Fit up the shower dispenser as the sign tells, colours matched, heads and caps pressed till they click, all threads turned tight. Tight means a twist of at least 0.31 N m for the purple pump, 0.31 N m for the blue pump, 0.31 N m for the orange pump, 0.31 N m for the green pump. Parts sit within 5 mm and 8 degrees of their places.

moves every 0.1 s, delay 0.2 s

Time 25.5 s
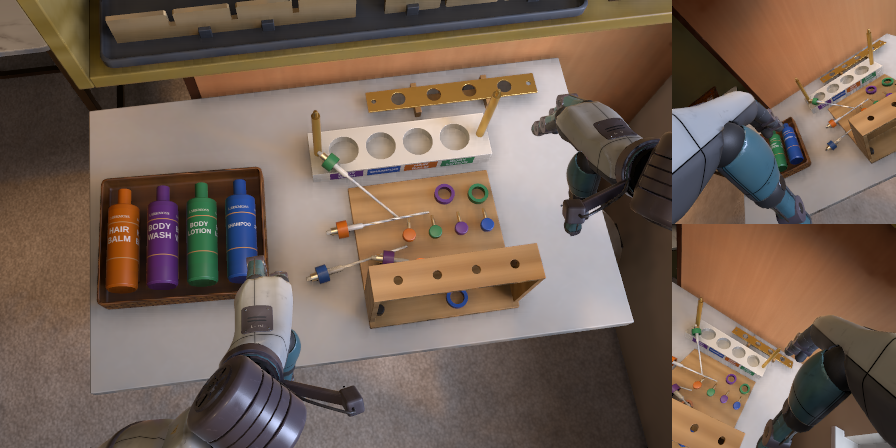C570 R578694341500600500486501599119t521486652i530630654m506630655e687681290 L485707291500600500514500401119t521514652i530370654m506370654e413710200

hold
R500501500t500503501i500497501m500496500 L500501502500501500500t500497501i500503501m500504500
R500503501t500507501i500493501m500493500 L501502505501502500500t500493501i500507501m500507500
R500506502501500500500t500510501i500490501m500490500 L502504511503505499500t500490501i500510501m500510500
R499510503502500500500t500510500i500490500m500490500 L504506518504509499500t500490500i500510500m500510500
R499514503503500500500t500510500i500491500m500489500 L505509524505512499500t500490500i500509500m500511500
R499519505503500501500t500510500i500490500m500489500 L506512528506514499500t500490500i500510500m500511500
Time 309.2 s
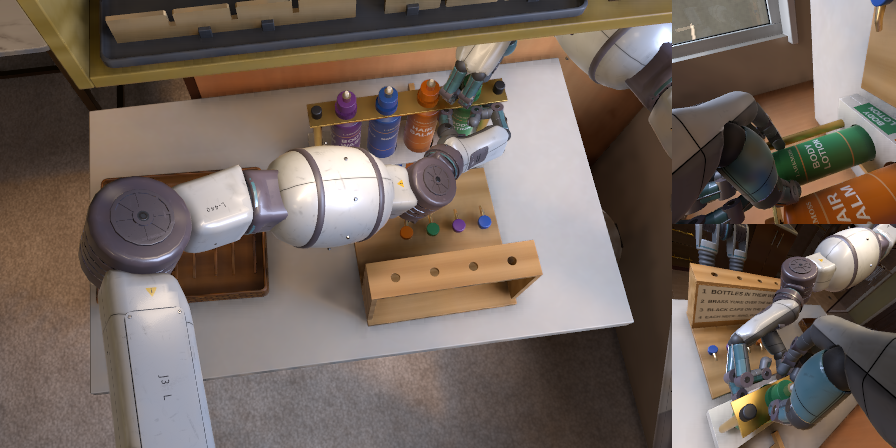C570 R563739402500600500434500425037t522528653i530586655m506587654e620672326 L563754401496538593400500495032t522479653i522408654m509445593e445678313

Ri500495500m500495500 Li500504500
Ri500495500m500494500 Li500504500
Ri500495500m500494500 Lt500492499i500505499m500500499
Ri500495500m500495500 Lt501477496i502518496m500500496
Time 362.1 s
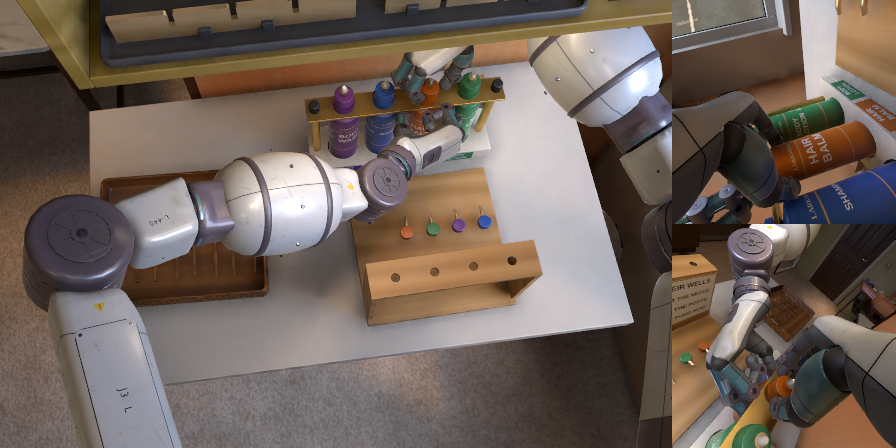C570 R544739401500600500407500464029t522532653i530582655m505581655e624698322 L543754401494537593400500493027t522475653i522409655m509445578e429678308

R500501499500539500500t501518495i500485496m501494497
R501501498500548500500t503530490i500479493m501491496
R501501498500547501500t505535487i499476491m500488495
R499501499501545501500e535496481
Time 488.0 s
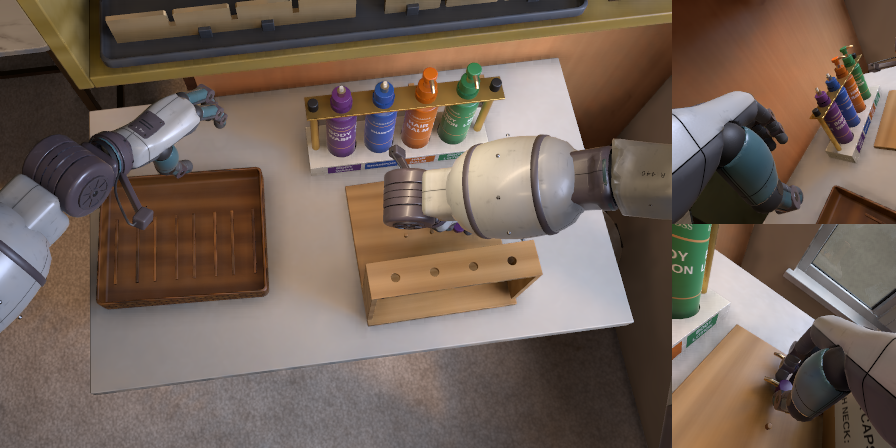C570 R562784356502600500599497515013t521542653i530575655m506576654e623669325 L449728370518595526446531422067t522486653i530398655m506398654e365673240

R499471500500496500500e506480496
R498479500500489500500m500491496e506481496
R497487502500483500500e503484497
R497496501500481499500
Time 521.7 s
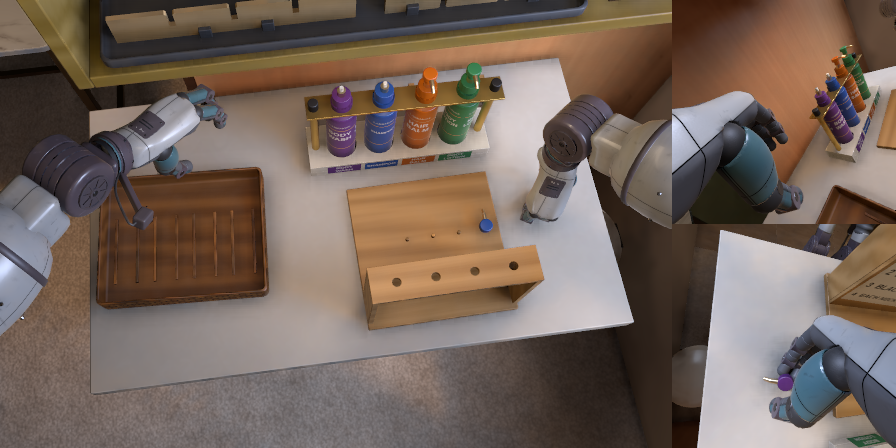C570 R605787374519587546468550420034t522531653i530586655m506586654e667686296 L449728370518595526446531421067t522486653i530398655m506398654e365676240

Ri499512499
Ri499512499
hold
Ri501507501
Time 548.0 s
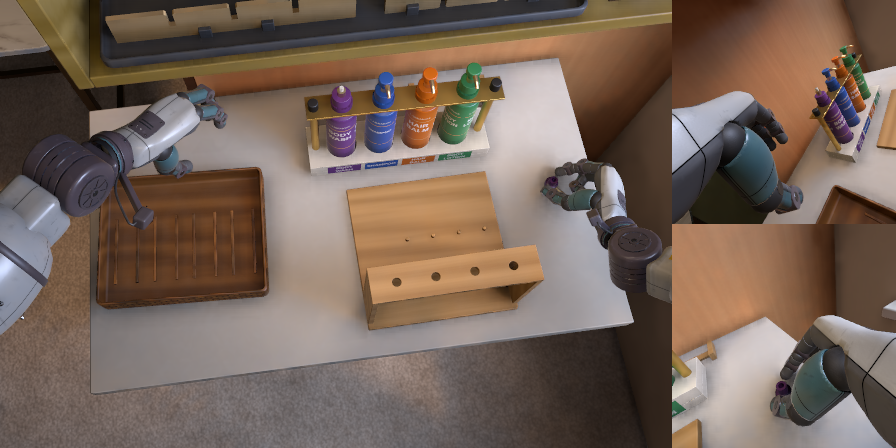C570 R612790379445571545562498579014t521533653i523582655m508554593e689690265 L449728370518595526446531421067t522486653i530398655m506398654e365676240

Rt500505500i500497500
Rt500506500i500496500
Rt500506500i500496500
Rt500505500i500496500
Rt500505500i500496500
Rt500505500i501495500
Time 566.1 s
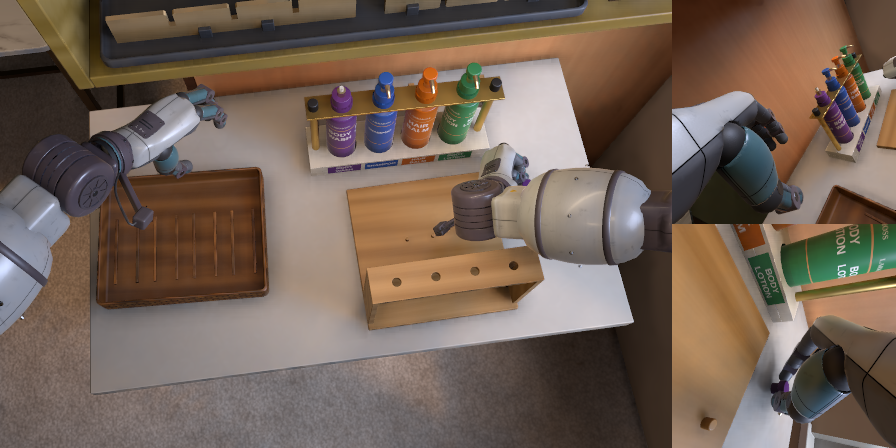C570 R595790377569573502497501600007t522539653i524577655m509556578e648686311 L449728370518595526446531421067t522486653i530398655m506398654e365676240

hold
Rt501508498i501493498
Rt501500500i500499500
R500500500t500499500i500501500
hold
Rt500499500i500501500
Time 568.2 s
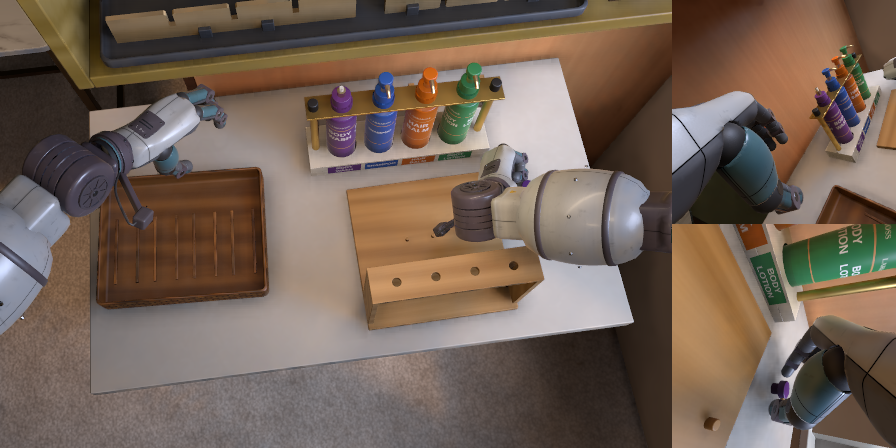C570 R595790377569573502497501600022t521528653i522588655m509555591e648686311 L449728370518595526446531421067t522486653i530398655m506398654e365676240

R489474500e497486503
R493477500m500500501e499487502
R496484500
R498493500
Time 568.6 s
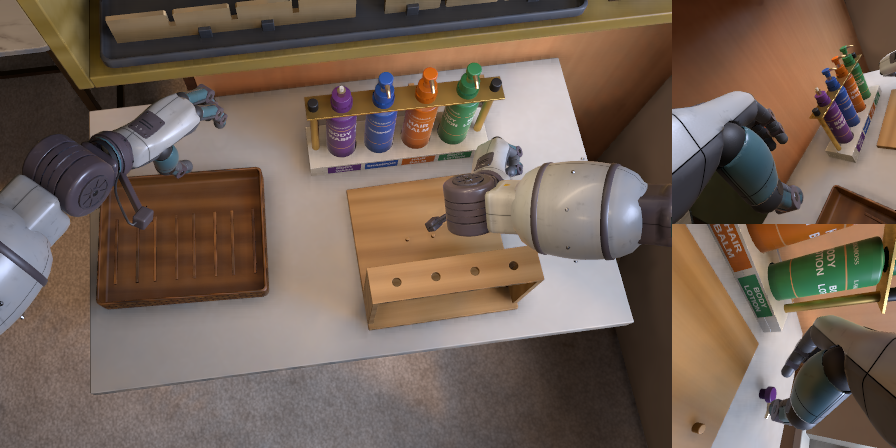C570 R590780377569573502497500600022t521528653i522588655m508554593e647681313 L449728370518595526446531421067t522486653i530398655m506398654e365676240

hold
R500500501
hold
hold
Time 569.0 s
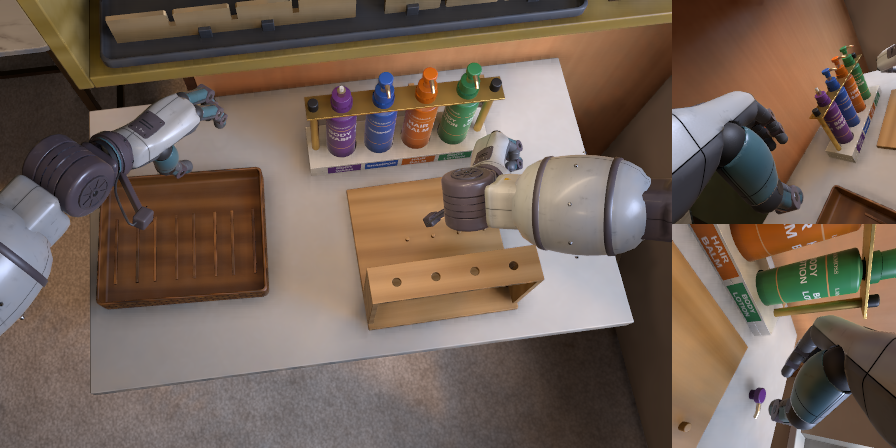C570 R589777377569573502497500600022t521528653i522588655m508554593e647681313 L449728370518595526446531421067t522486653i530398655m506398654e365676240

hold
Rt500496501i500506501m500500505
Rt500483502i500517502m499502523
Rt500469501i503531501m498527550
Rt500465498i504530499m497566553
Rt500475496i507523496m499563533
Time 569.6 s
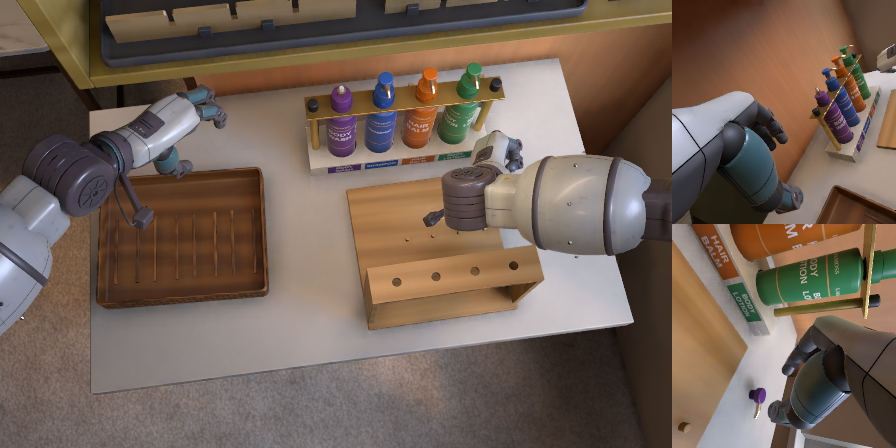C570 R589777377569573502497500600031t521522654i522595656m508554602e647681313 L449728370518595526446531421067t522486653i530398655m506398654e365676240

Rm500541509
Rm500520500
hold
Rt500499500
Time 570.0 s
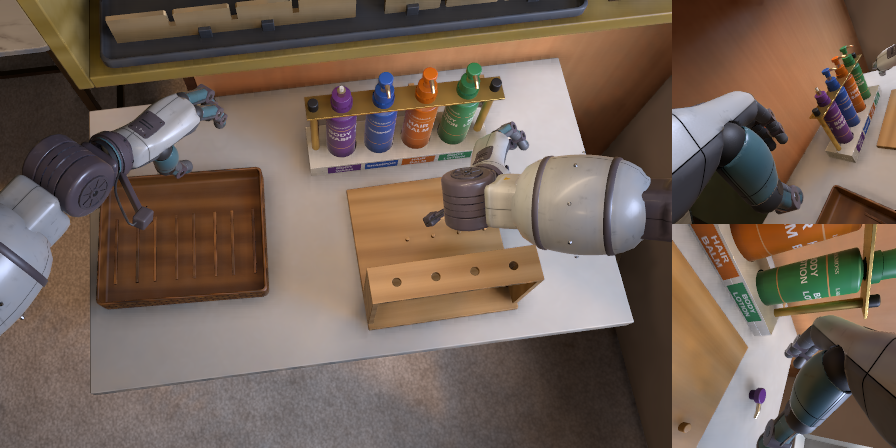C570 R589777377569573502497500600115t521488652i529626655m506620655e647681313 L449728370518595526446531421067t522486653i530398655m506398654e365676240

hold
hold
hold
hold
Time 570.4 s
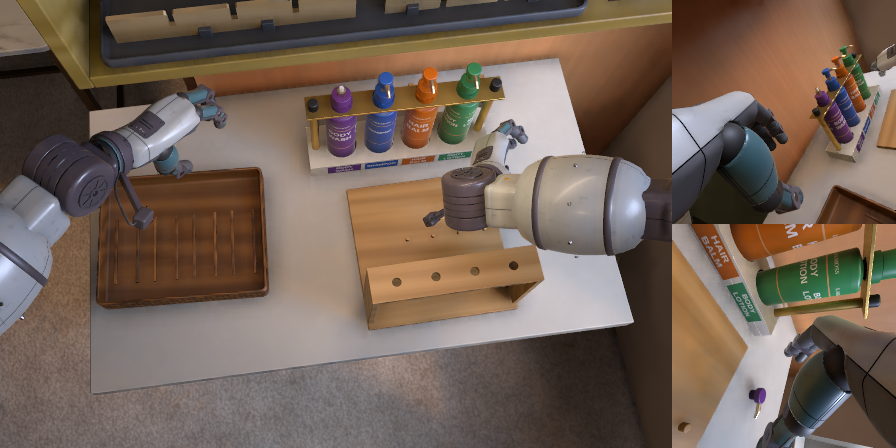C570 R589777377569573502497500600119t521486652i530627654m506630655e647681313 L449728370518595526446531421067t522486653i530398655m506398654e365676240

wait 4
R501500500500500502500t500506502i500499500m500499500
R501499500500500503500t500510502i500496501m500495500
R503499500500499505500t500512501i500494500m500492500
R504500499499497507500t500512500i500494499m500490500
R505500499499496510500t500509500m500490500
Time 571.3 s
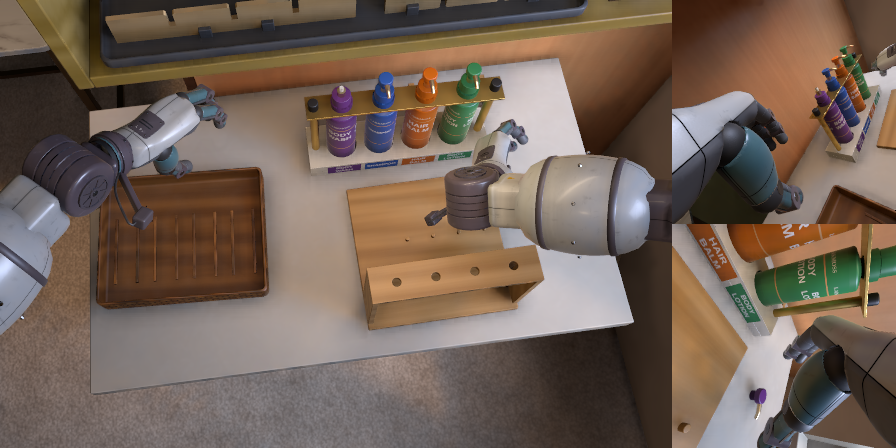C570 R589777377566575502497500600106t521496654i529621656m506625655e649680311 L449728370518595526446531421067t522486653i530398655m506398654e365676240

R505500499499496511500t500509500i500494499m500490500
R506500499499496512500t500510500i500493500m500490500
R506500499498496512500t500510500i500490500m500489500e525496480
R507500499498496513500t500510500i500490500m500489500e524496479
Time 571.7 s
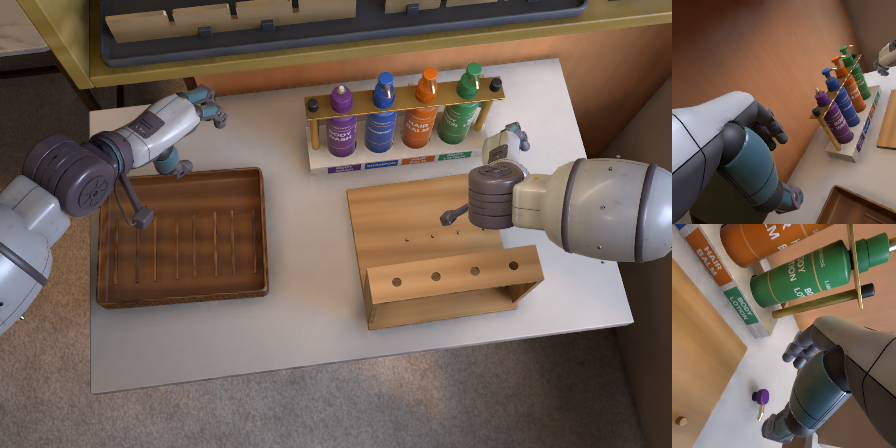C570 R591778377556583504492501600086t521506654i529613655m506614655e656680307 L449728370518595526446531421067t522486653i530398655m506398654e365676240

R507500499499496513500t500509500i500490500m500489500
R507501499499496513500t500508500i500490500m500489500
R507501499499496512500t500508500i500489500m500489500
R506500499499496512500t500508500i500489500m500489500
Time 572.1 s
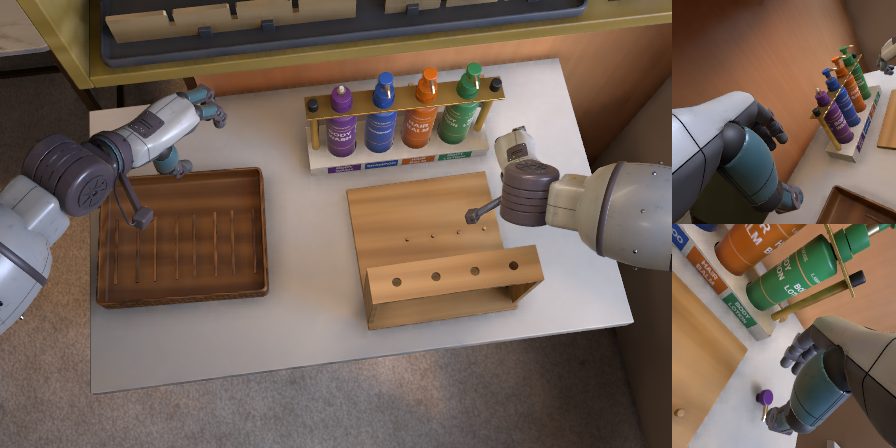C570 R593778377539592505485501599058t521520654i529599655m506598655e668679296 L449728370518595526446531421067t522486653i530398655m506398654e365676240

R506501499498496513500t500509500i500489500m500494500
R507501499498496513500t500503500i500494500m500495500
R507500500499496513500t500504500i500496500m500496500
R507500500499496513500t500501499i500497499m500499499
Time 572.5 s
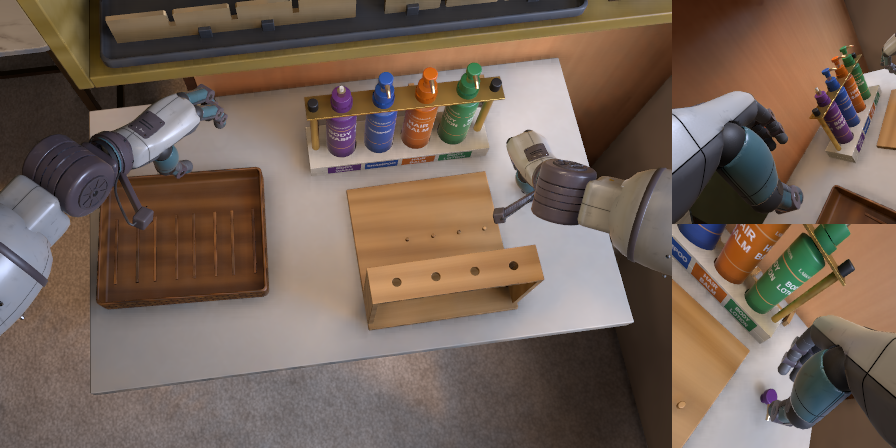C570 R594779376523597504480501598037t521529654i529586655m506587655e676680287 L449728370518595526446531421067t522486653i530398655m506398654e365676240

R507502499498496512500t500507498i500494499m500498499e513497483
R506502499498497511500t500501500i500499500m499500500
R505501500499497509500t500505499i500497499m500498500
R504500500500498506500t501510498i500494498m500496499
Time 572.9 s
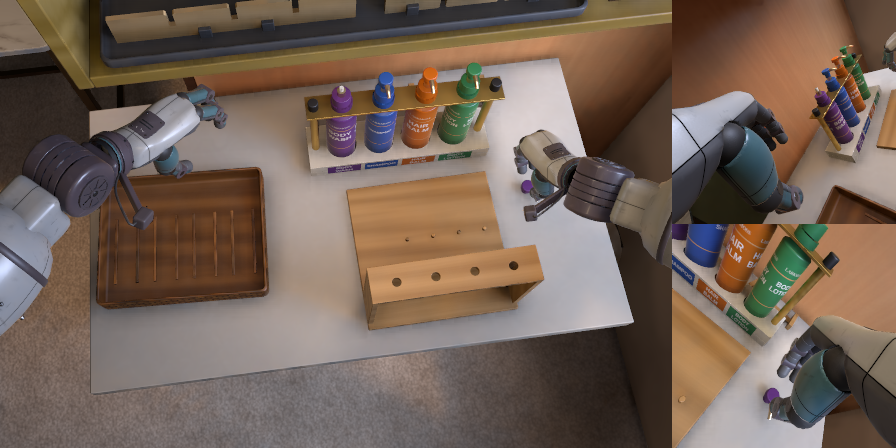C570 R596779376508600503475499597030t521533652i529581654m506585654e680679282 L449728370518595526446531421067t522486653i530398655m506398654e365676240

R502501500500499504500t500499500i501502500m500499500
hold
Rt499494502
Ri500502501
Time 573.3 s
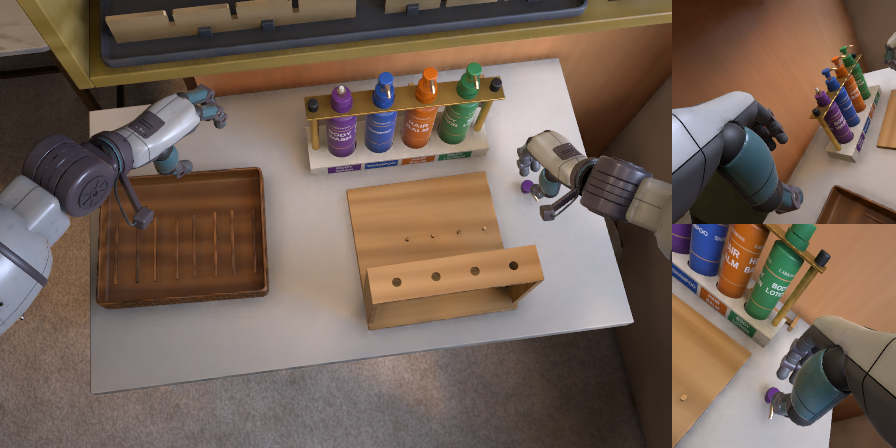C570 R597779376499600503473497596027t522535652i530582654m506583654e683679278 L449728370518595526446531421067t522486653i530398655m506398654e365676240

hold
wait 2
R500500500500502500500
R500502501500505500500
R500504501500510500500
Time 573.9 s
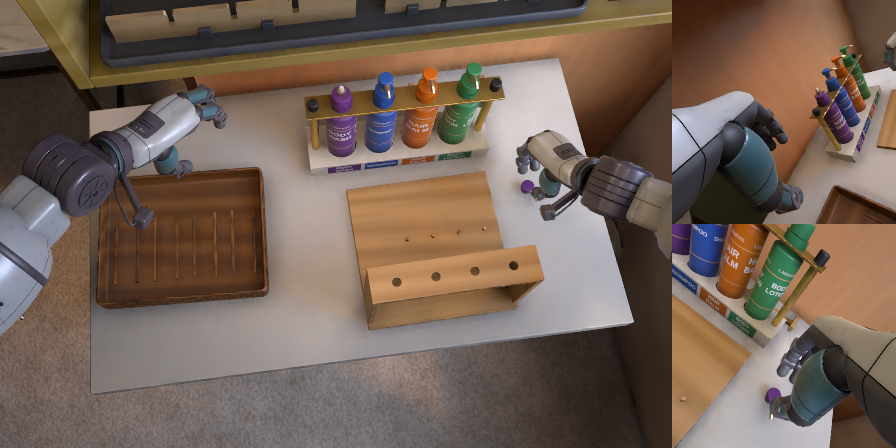C570 R597779376499600503474497596031t521532654i530584655m505583654e683679278 L449728370518595526446531421067t522486653i530398655m506398654e365676240

R500505501500515500500
R499506500500518500500
R499506500500518500500
R499507500500518500500e490507512
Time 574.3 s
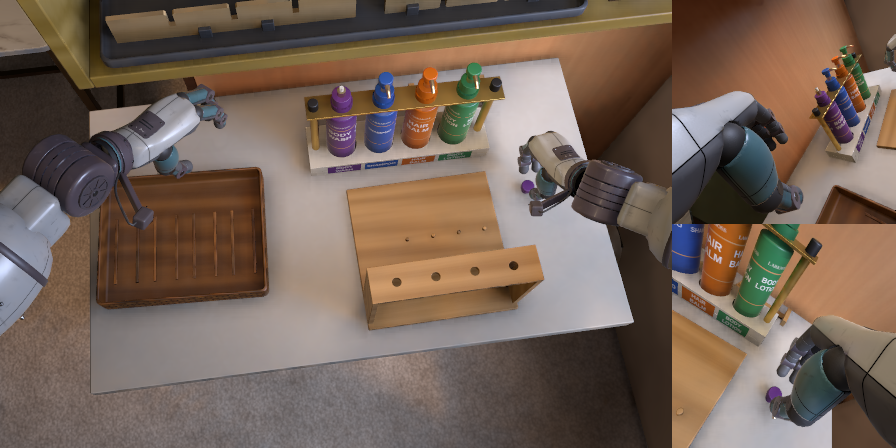C570 R597781376500600502489498599031t521532654i530584655m505583654e682681279 L449728370518595526446531421067t522486653i530398655m506398654e365676240

R499508501501518500500e490505513
R499510501501515500500
R499514501500510499500
R500513501500505499500
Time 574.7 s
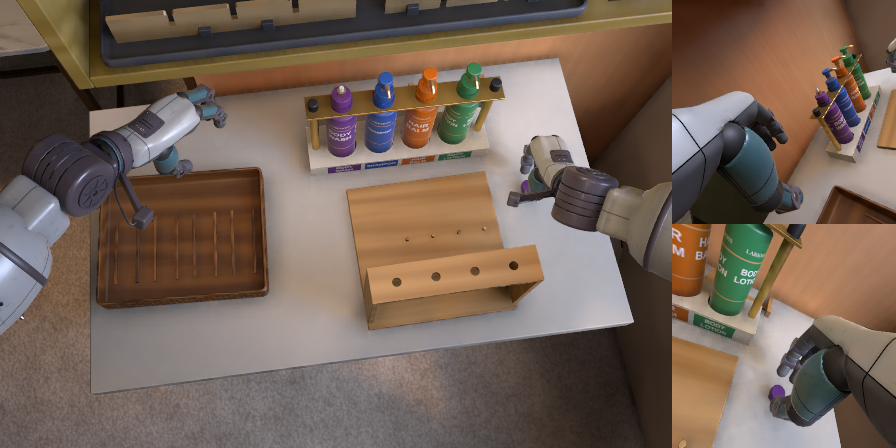C570 R596785376500600503516497599031t521532654i530584655m505583654e678685284 L449728370518595525446531421067t522486653i530398655m506398654e365676240

R500513500
R500508499500500500500
hold
hold
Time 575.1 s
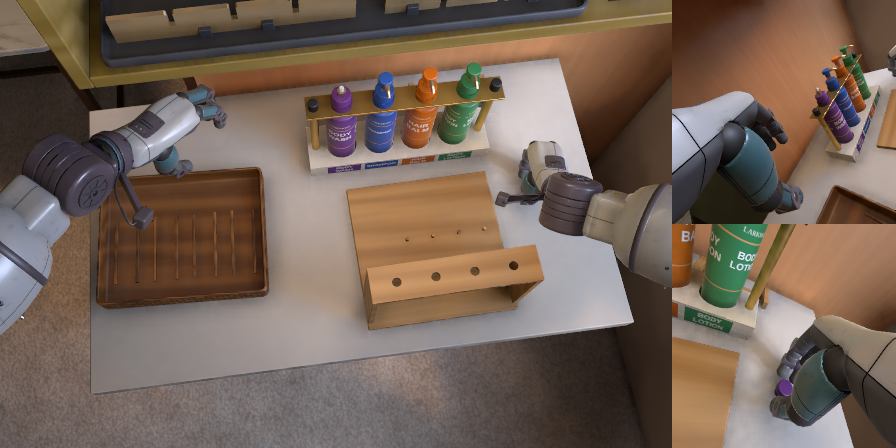C570 R596789376501600503520497598031t521532654i530584655m505583654e676687286 L449728370518595526446531421067t522486653i530398655m506398654e365676240

hold
Rt500503500i500497500m500499501
Rt500507500i500494500m500496501
Ri500494500m500495500
Rt500506500i500494500m500494500
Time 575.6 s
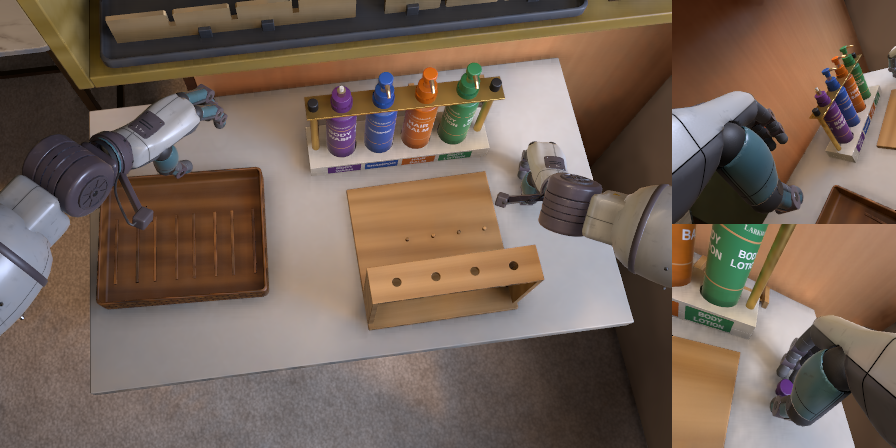C570 R596789377500600503520497598026t521535654i530581655m505582655e676687286 L449728370518595526446531421067t522486653i530398655m506398654e365676240

Rt500505500i500494500m500494500
Rt500500499i500496500m500494500
Rt501514496i499491497m501496498
Rt503528490i499484494m501493496
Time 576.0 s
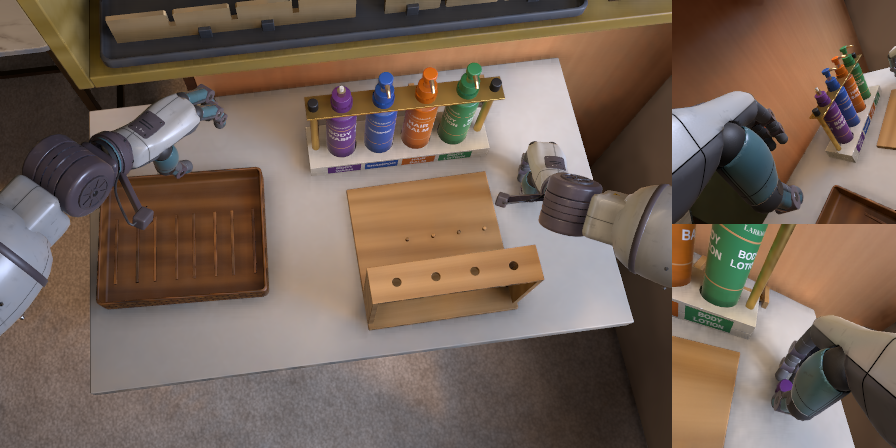C570 R596789377500600503520497598017t521539654i530576655m505577655e676687286 L449728370518595526446531421067t522486653i530398655m506398654e365676240

Rt505539484i499478490m501490494
Rt505537484
Rt504531488i499481492
Rt503525491i500484494m500490496
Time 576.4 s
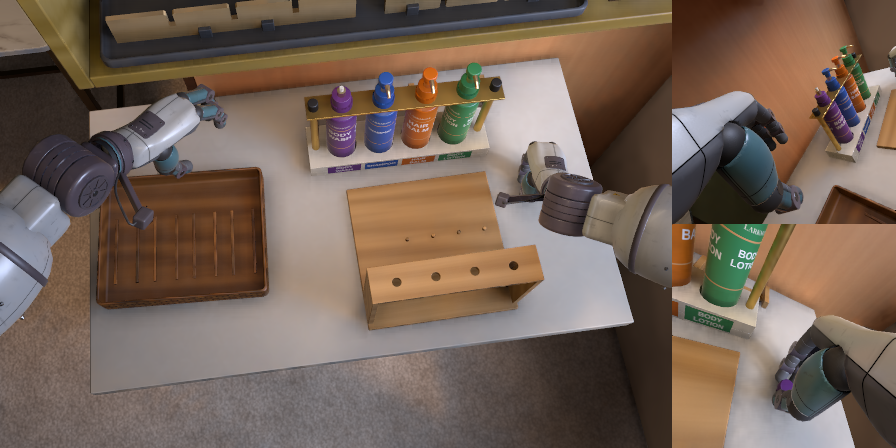C570 R596789377500600503520497598013t521542653i530574654m506576654e676687286 L449728370518595526446531421067t522486653i530398655m506398654e365676240

hold
Rt503526491
R500496501
R499488501
R492477500
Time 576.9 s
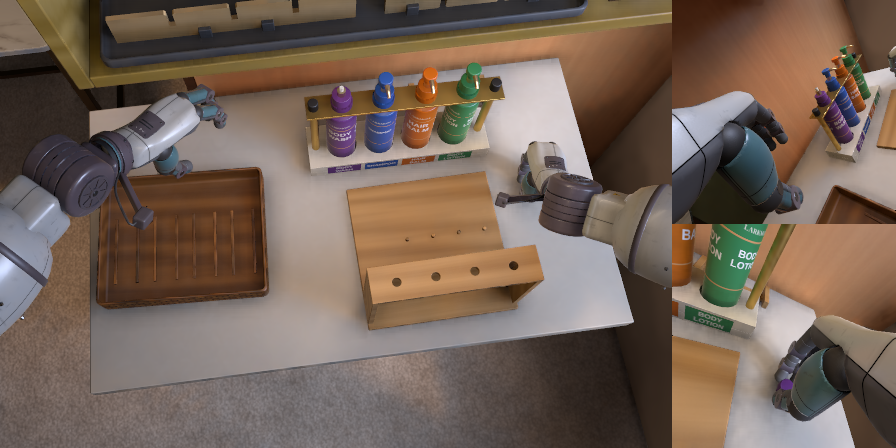C570 R596789377500600503520497598013t521542653i531574654m505576654e676687286 L449728370518595526446531421067t522486653i530398655m506398654e365676240

R480466500e496486507
R469459501t503527490i498483494
R463456502500499499500
R461458501499499498500t503531488i499480492m501488495
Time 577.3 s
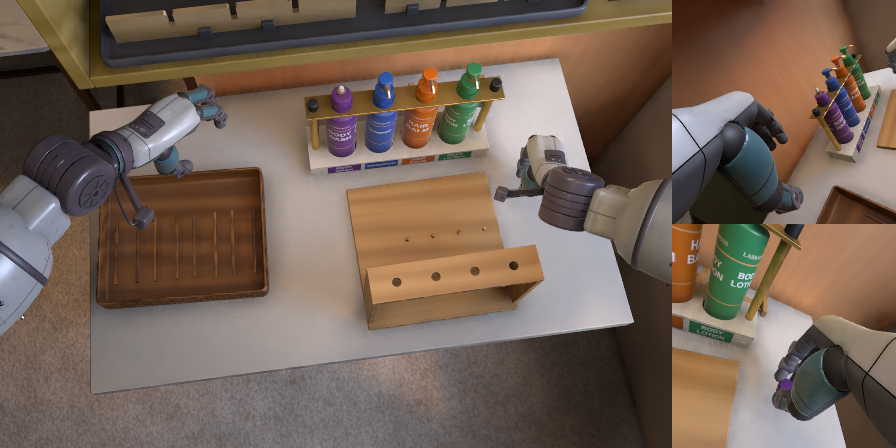C570 R593781377500600503520497598013t521542653i531574654m505577654e676685287 L449728370518595526446531421067t522486653i530398655m506398654e365676240

R460458502t503527490i500482493m502490496e480484523
R460457502e479482523
R461457502t503526490e477482523
R460458501500499499500t503525491i498484494e475483523
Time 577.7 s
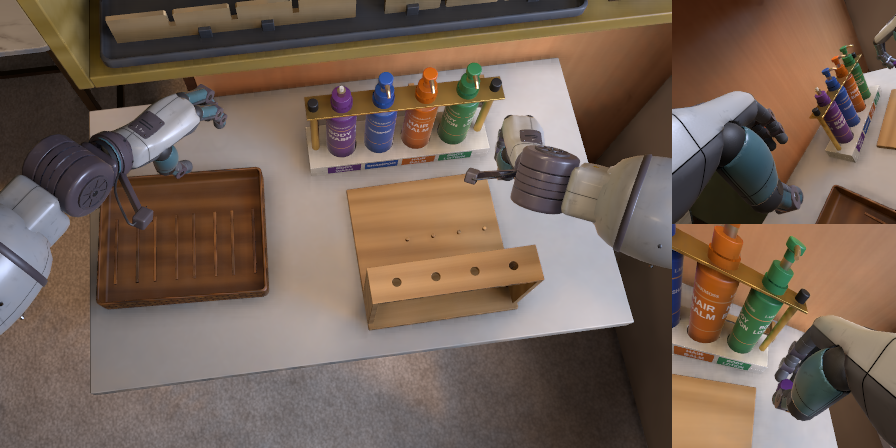C570 R578764377502600503519497598013t521542653i531574655m505577654e670679294 L449728370518595526446531421067t522486653i530398655m506398654e365676240

R460458502e473482523
R459458504500498499500e471481523
R458462506499497499500e469482523
R456464509499496499500e467483523
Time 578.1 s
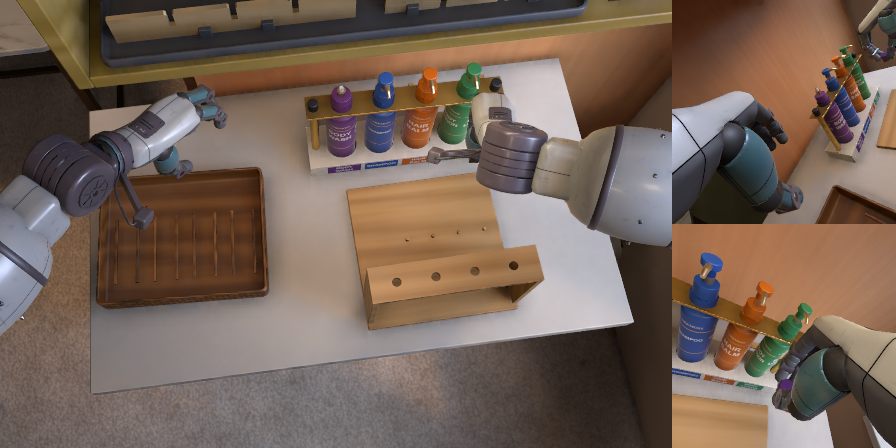C570 R560744378503600503519496598013t521542653i530574655m506577655e657670306 L449728370518595526446531421067t522486653i530398655m506398654e365676240

R454467512500495500500e466484522
R452470515500493500500e465485521
R452473518500491500500e463487520
R451477520500491501500e462490519
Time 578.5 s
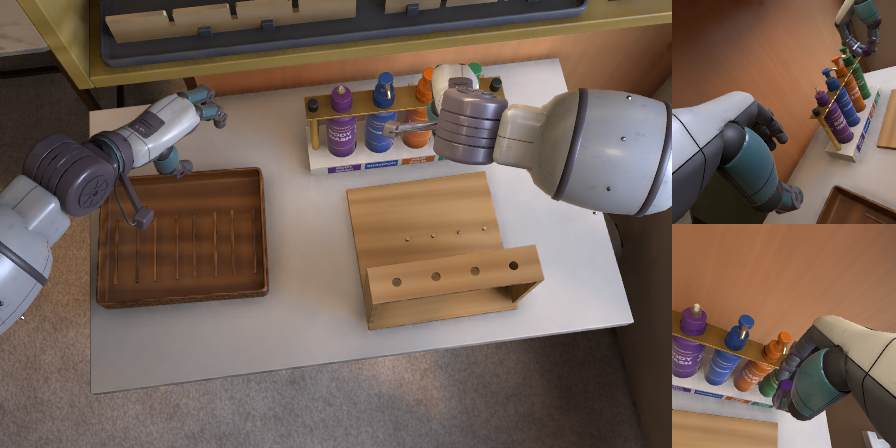C570 R542730382503600503513497599013t521542653i530574655m506577655e643663315 L449728370517595525446531421067t522486653i530398655m506398654e365676240

R450486521500492501500t503527490i500482494e459495519
R450494522500494502500t504531488i499480492m500488495e459500518
R450503523501496502500t504534486i499478491m500486494e457504517
R459509520501498503500t505536485i499477490e463508514
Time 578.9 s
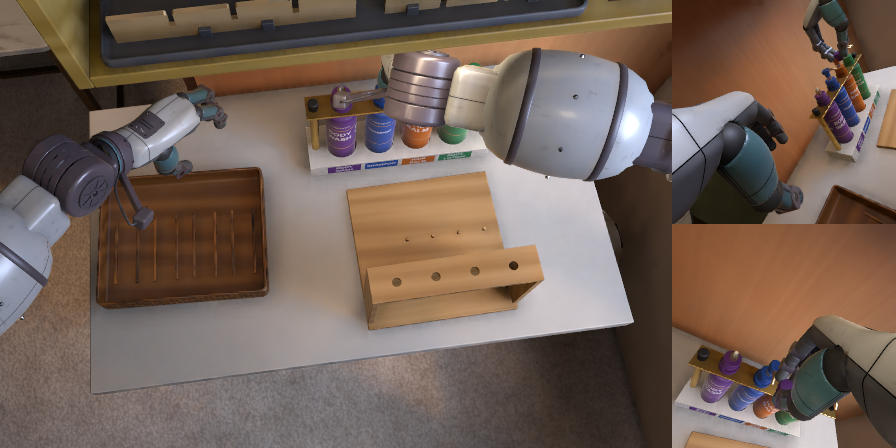C570 R522722390503600502501498600013t521542653i531574655m506577655e627660322 L449728370517595526446531421067t522486653i530398655m506398654e365676240

R471509515
R485505509501499502500
R494502503
Rt504529488i497482493m501488495
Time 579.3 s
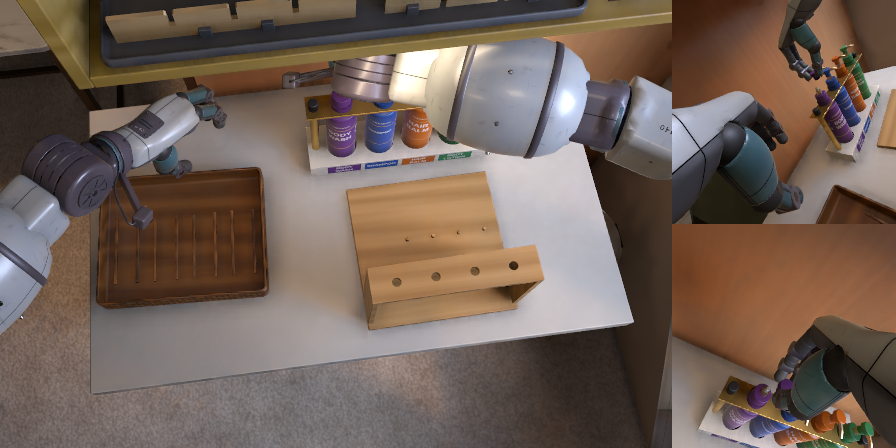C570 R506725398500600502498498600012t521542653i532573654m505577654e615663327 L449728370518595525446531421067t522486653i530398655m506398654e365676240

Rt503525491i497485495m501490496
Ri498485494
hold
R500501501
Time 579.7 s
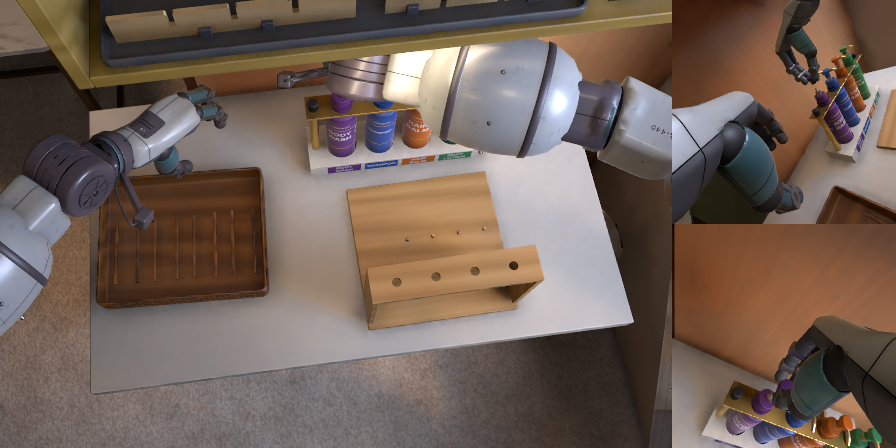C570 R506725398499600503497497600013t521542653i530574655m505577655e615663327 L449728370518595526446531421067t522486653i530398655m506398654e365676240

R500501500
R499504500501500500500
R497508499502500501500
R497511499
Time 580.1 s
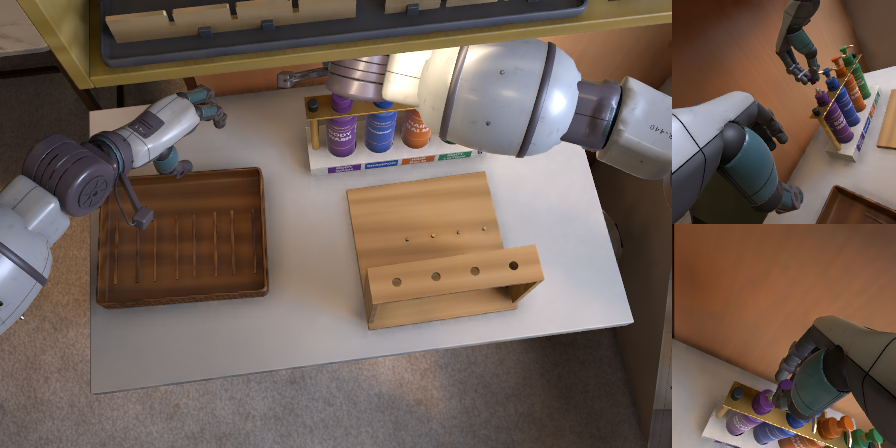C570 R506725398499600503497497600013t521542653i530574655m505577655e615663327 L449728370518595526446531421067t522486653i530398655m506398654e365676240

R498510500
R500507500
R500506500
R500505500t504527489i499483493m501489495
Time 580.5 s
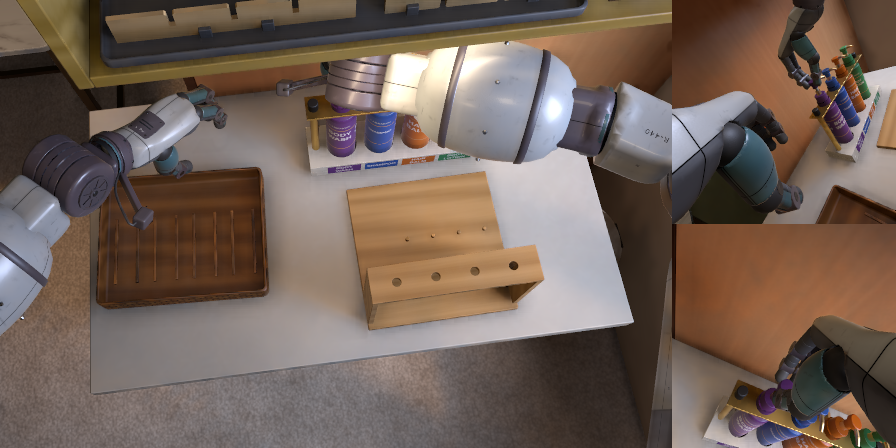C570 R505729398499600505497495600013t521542653i530574655m505577655e615666327 L449728370518595526446531421067t522486653i530398655m506398654e365676240

Rt504531488i499480492m501488495
Rt504534486i499478491m501487494
R500504500t505536485i499477491m502486494
hold
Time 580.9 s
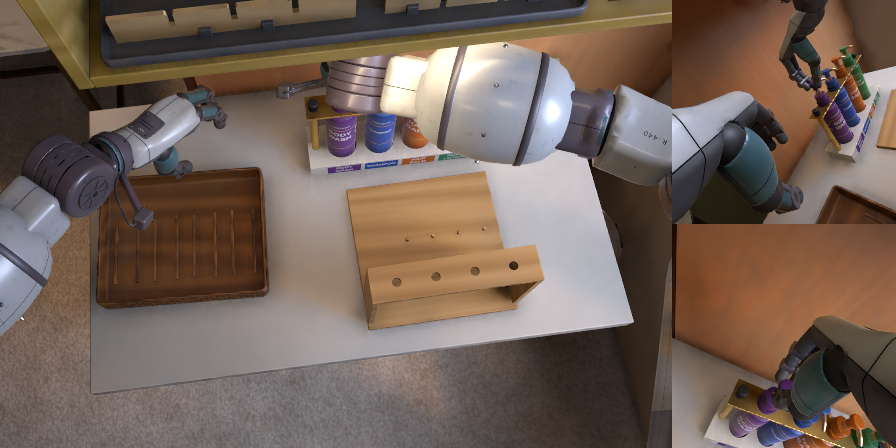C570 R505729398499600505497495600012t521542653i530574654m505576654e615666327 L449728370518595526446531421067t522486653i530398655m506398654e365676240

hold
R500507500
R500510500
R500513500e500502500
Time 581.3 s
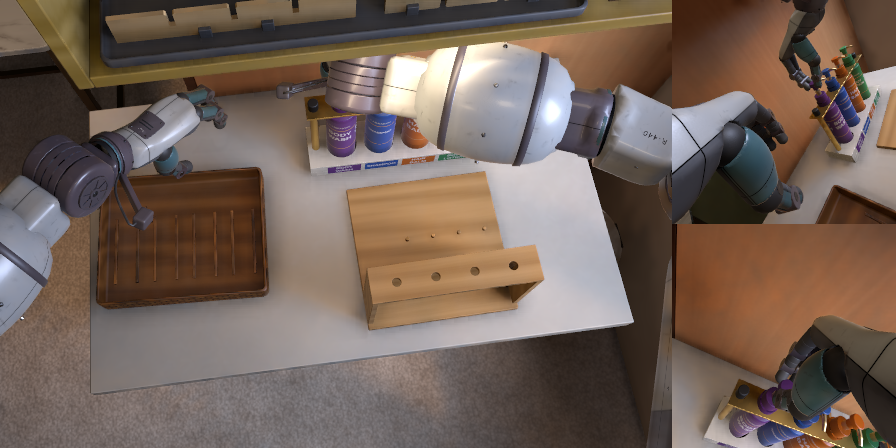C570 R505729398499600505497495600012t521542653i529573654m506576654e615666327 L449728370518595526446531421067t522486653i530398655m506398654e365676240

R500517500
R500519501
R501521501t505536484i500477490m501487495
R501520501
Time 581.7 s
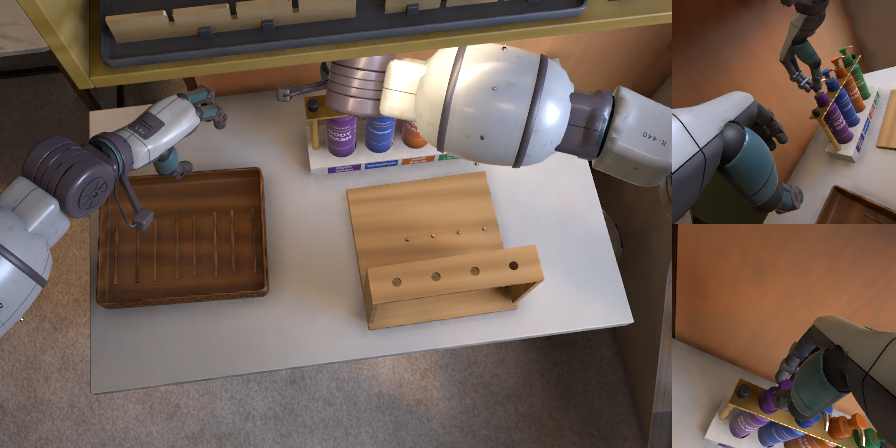C570 R504730398498600506497494600012t521542653i529573654m506576654e614666327 L449728370518595526446531422067t522486653i530398655m506398654e365676240

hold
hold
hold
R500509501
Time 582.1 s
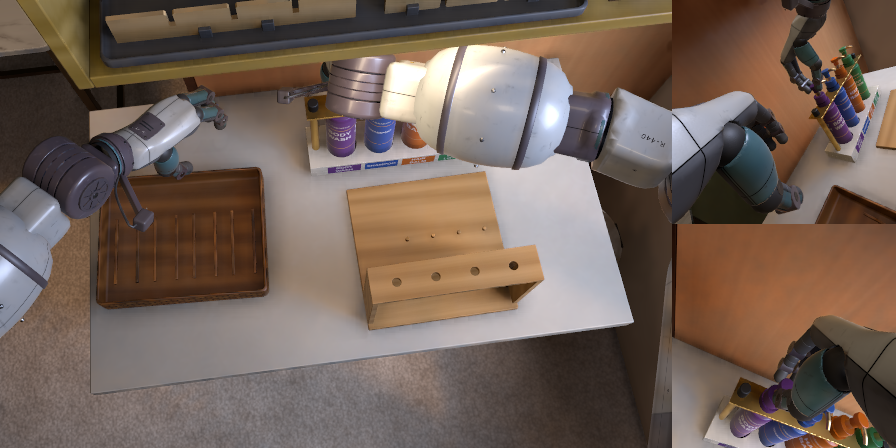C570 R505731398498600506497494600012t521543653i532573654m506577654e614667327 L449728370518595526446531422067t522486653i530398655m506398654e365676240

R501503501499501500500
R500502501499507500500
R500502501499513500500
R499502500500516500500e483498504
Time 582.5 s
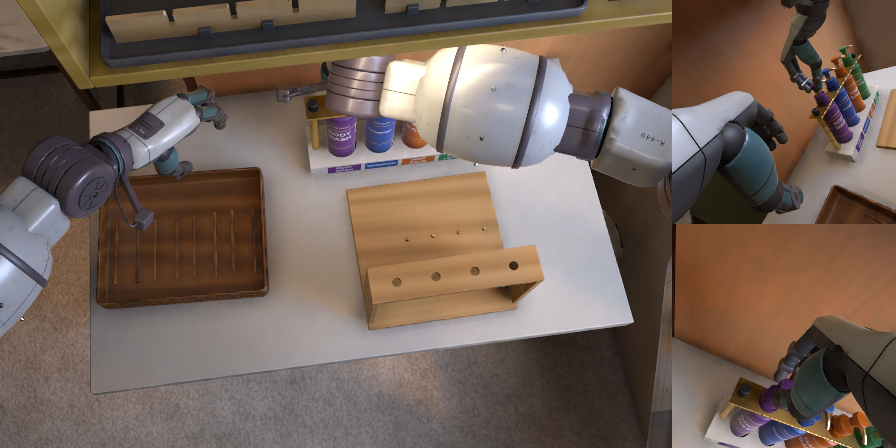C570 R505731398498600505501495600012t521543653i532572654m506577655e614667327 L449728370518595526446531421067t522486653i530398655m506398654e365676240

R500503501500516500500
R499503501500516500500
R500503501500516500500
R500503501500516499500
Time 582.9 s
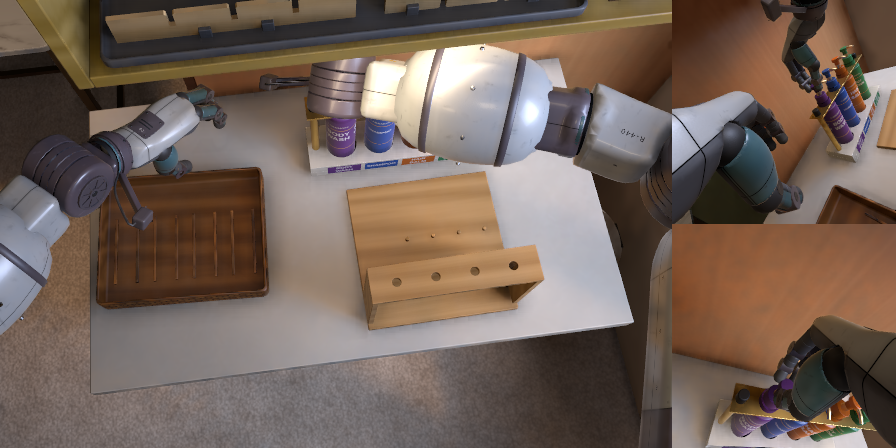C570 R505731398499600505522495597012t520543653i532572654m506578655e608667329 L449728370518595526446531421067t522486653i530398655m506398654e365676240

R500503501499515499500e482498503
R500503501499514500500
R500503501500513500500
R500503501500512500500
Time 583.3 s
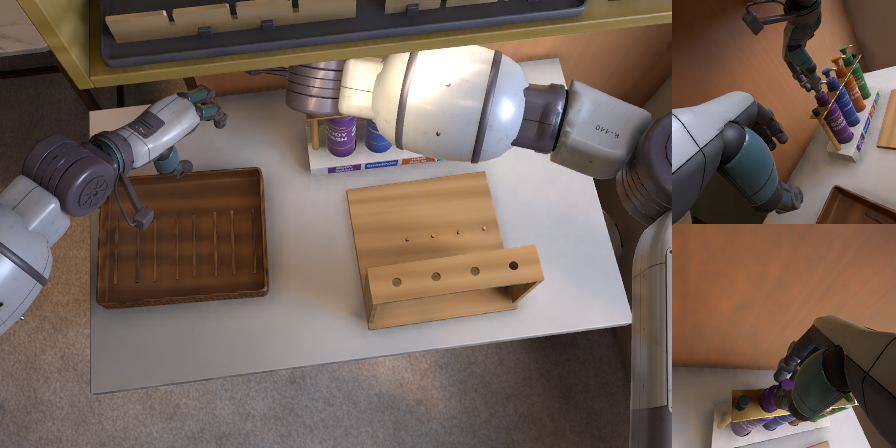C570 R505731398500600505540495592012t520543653i532572654m506578655e602667330 L449728370517595526446531421067t522486653i530398655m506398654e365676240

R500503501500511500500
R500503501499510500500t508535485i497479491m500485494
R500503500499509499500
R500503500500507499500
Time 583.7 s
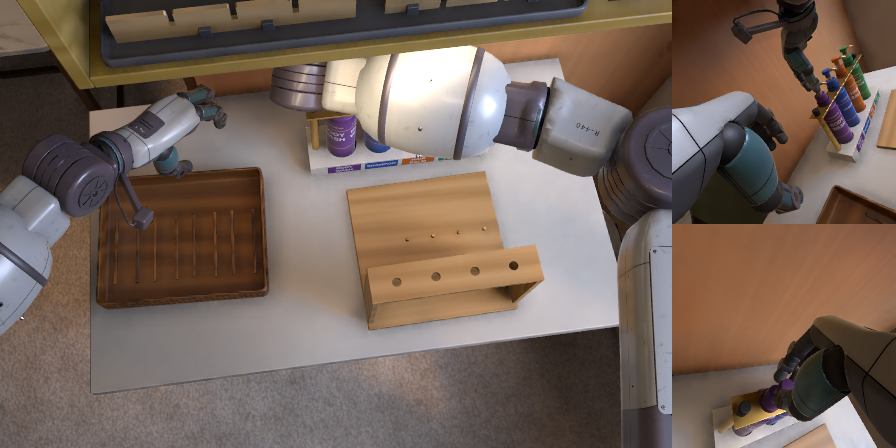C570 R505731398501600505554495584012t519543653i532572654m506578655e597667331 L449728370517595526446531421067t522486653i530398655m506398654e365676240

R500503500500506500500
hold
R500503501499503500500
hold
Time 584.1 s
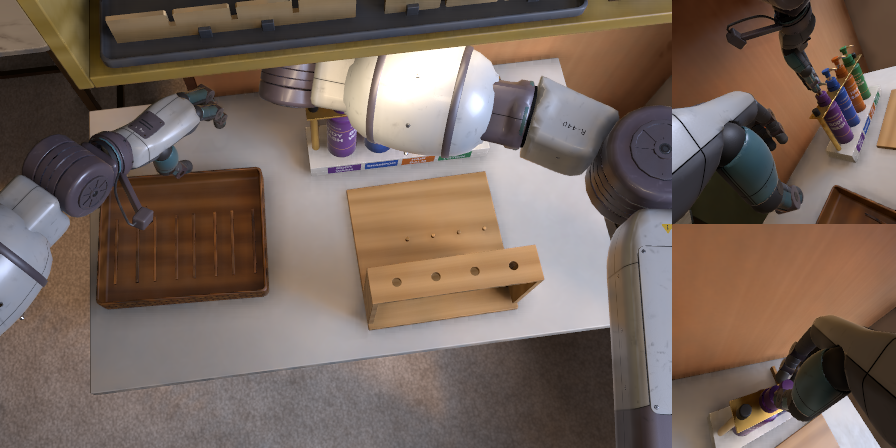C570 R505731398502600505562495579012t520542653i529573654m505577655e594668331 L449728370518595526446531421067t522486653i530398655m506398654e365676240

R500503501500501500500
hold
R500503500
hold
Rt504519494i500488496m501493497
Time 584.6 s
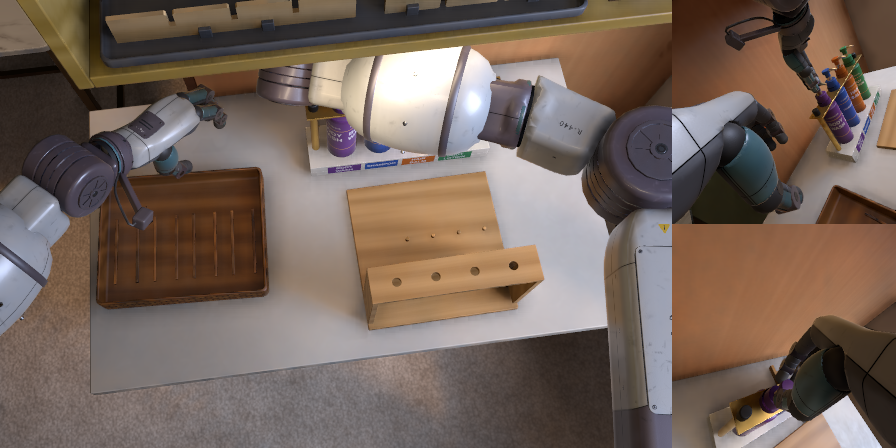C570 R505731399502600505563495577012t520542653i529573654m505577655e593668331 L449728370518595526446531421067t522486653i530398655m506398654e365676240

Rt499500500i500499500m500499500
Rt500499500i500501500m500501500
hold
Rt501500500i500501500m500501500
Rm500501500
Rt501496500i499505500m500505500
Rt501491500i500510500m501510500
Rt501488500i500515500m501514500
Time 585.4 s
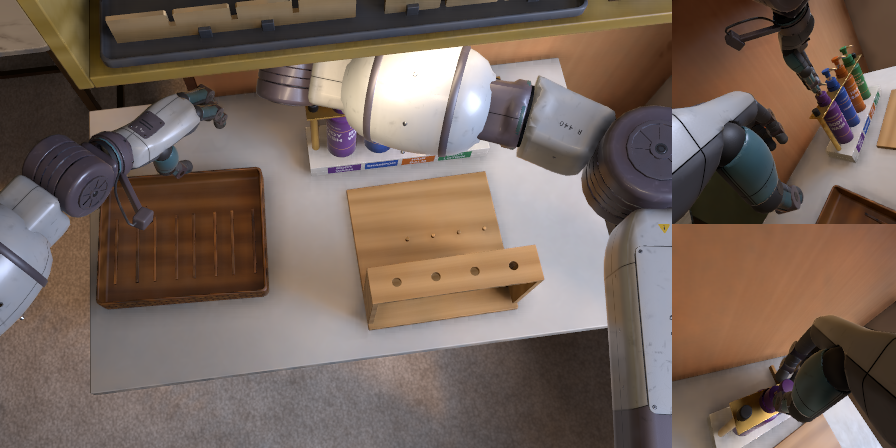C570 R505731399502600505563495577017t519539653i529575655m504579655e592668331 L449728370518595526446531421067t522486653i530398655m506398654e365676240

Rt501489500i501513500m501511500
Rt501492500m501505500
Ri500502500m501500500
Rt500498500m500498500
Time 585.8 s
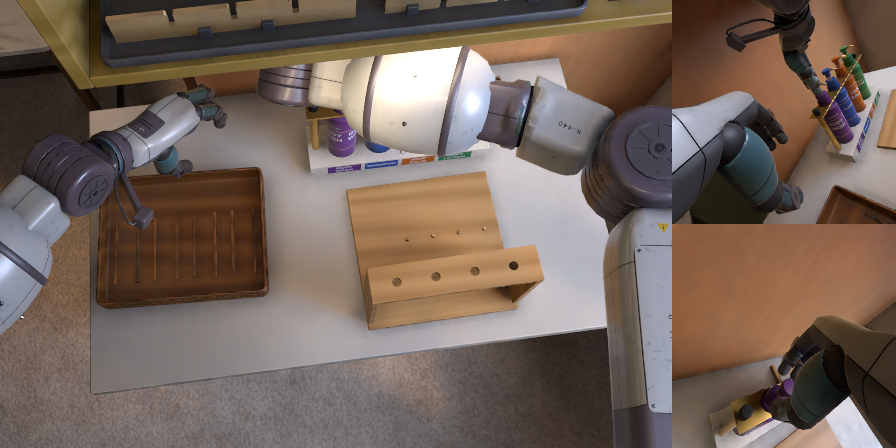C570 R505732399502600505563495577042t521528653i529589655m505592654e592668331 L449728370518595526446531421067t522486653i530398655m506398654e365676240

hold
hold
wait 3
R500496500
R500490500e502491499
